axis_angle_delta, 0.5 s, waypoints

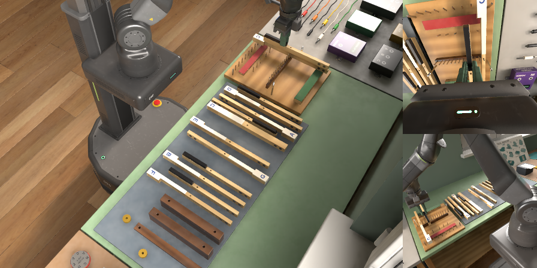R 471 348 138, 3 -1 -100, 1 100 -1, 10. Base. Camera 918 -766 1258, -33 45 -83, 81 59 -1

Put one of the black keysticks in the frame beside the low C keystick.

position: -0.9 3.1 -2.6; rotation: 0.36 0.07 0.93 1.4; gripper: 0.0
base: 0.0 0.0 0.0
